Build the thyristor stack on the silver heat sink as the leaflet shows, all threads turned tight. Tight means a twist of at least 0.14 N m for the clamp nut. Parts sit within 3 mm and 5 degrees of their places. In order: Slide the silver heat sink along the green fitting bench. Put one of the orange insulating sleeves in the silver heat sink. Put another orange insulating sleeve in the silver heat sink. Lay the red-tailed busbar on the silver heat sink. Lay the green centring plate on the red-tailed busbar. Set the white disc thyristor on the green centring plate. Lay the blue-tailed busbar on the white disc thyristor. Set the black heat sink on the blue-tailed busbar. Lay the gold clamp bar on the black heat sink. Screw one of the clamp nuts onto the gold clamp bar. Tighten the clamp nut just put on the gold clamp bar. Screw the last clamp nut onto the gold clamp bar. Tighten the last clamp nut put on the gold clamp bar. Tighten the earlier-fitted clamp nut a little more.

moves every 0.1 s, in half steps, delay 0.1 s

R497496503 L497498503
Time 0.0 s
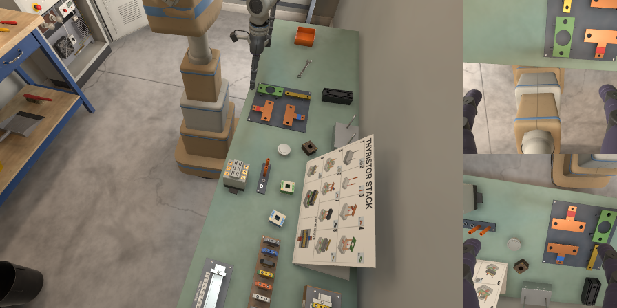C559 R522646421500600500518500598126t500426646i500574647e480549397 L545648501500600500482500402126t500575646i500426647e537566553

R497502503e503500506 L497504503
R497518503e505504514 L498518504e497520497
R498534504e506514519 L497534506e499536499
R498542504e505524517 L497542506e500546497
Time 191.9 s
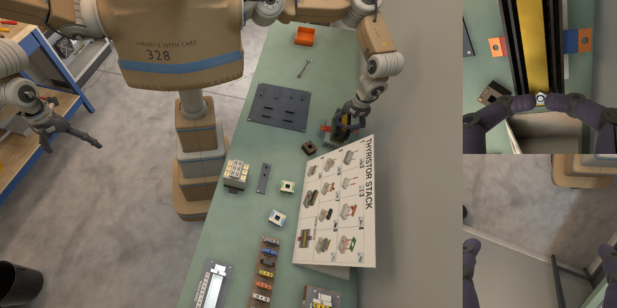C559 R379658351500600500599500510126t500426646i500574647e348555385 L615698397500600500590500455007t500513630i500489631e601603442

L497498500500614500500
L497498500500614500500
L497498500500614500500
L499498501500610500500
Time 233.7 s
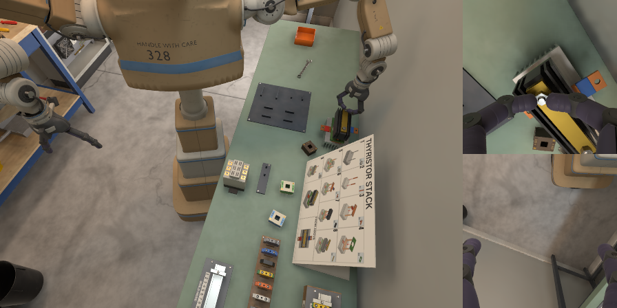C559 R379658351500600500599500510126t500426646i500574647e348555386 L623699421500600500562500422011t500516630i500488631e600589452

hold
Lt500499500
hold
hold
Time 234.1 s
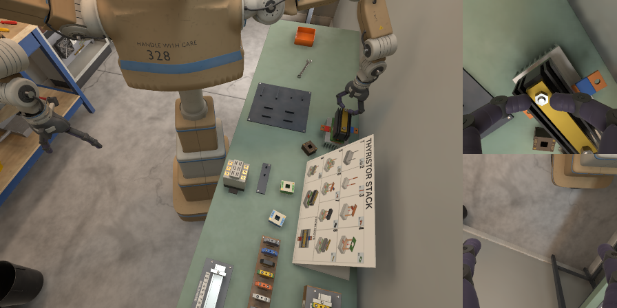C559 R379658351500600500599500510126t500426646i500574647e348555386 L623699421500600500562500422017t500517630i500483631e600589452

L499494501t500494500i500505500
hold
Li500505500
Lt500501500i500505500
Li500505500
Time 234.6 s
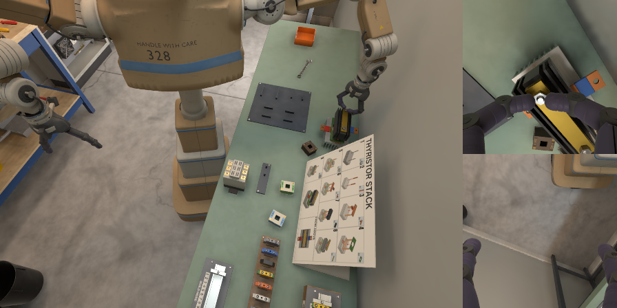C559 R379658351500600500599500510126t500426646i500574647e348555386 L623699421500600500562500422007t500513630i500489631e599589452

Li500503500
Lt500492495i500512492
Lt500483489i500523481
Lt500477482i500531470
hold
Lt500476482i500533469
hold
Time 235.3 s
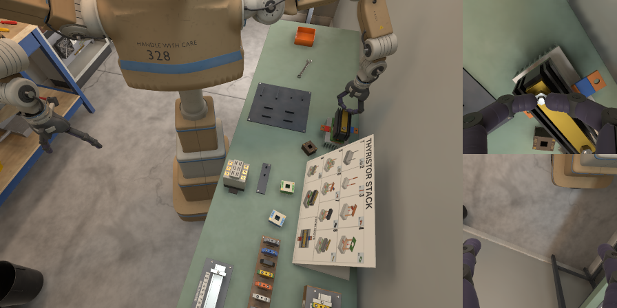C559 R379658351500600500599500510126t500426646i500574647e348555385 L623699421500600500562500422007t500513630i500490632e599589452

L496498501t500479485i500530474
L496498501500502500500t500483487i500527478
L497498503500512500500t500481486i500528476
L497498503500524500500t500479484i500531473
L497498503500530500500t500478482i500533469
L497498503500530500500t500477481i500533468
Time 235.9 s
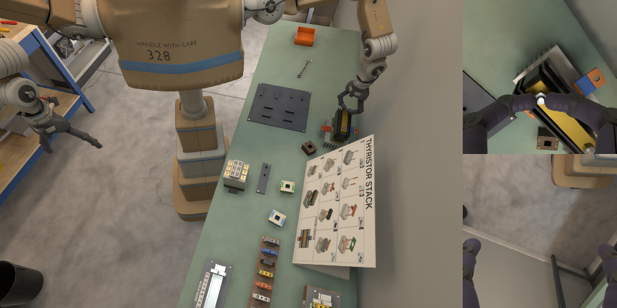C559 R379658351500600500599500510126t500426646i500574647e348555386 L623699421500600500554500416007t500513631i500490632e599588452

L497498503500530500500
L497498503500528500500
L497498503500518500500
L496498501500508500500
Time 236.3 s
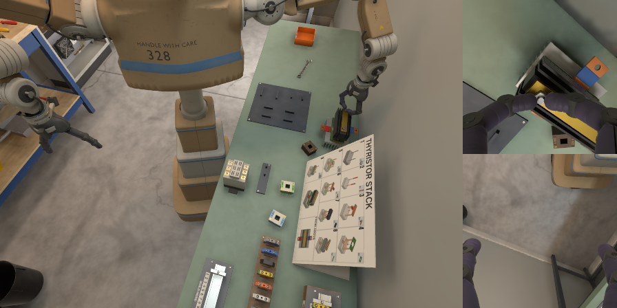C559 R379658351500600500599500510126t500426646i500574647e348555386 L623699421500600500537500407007t500513631i500490632e599588451

hold
hold
L497498503500516500500
L497498503500532500500
